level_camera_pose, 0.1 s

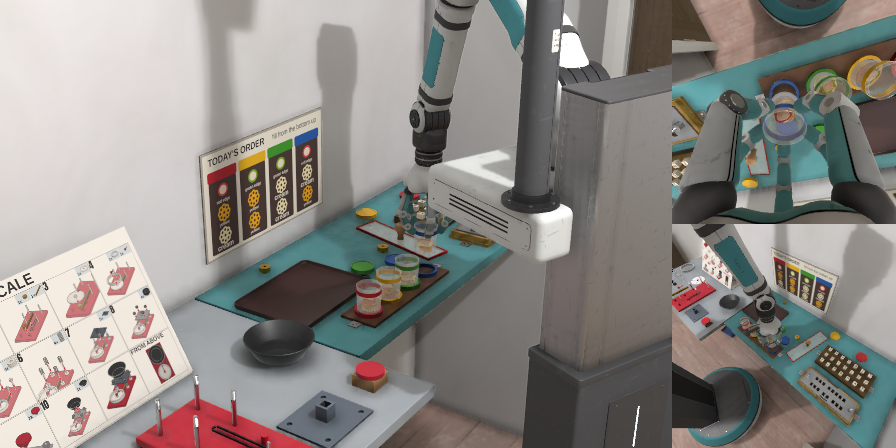R 193 851 1960, 0 100 -1, -97 0 26, 48, tips 0 -32 146, 31 -10 146, 19 26 146, -19 26 146, -30 -10 146. Base. Camera 971, 0 40 92, 100 1 0
R548713740500600499403500526048t500500500i500500500m500500500r500500500l500500500 B500500500

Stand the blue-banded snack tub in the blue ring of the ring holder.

R548714740500600500403500526033t500503499i496502499m496496498r502497499l505502499
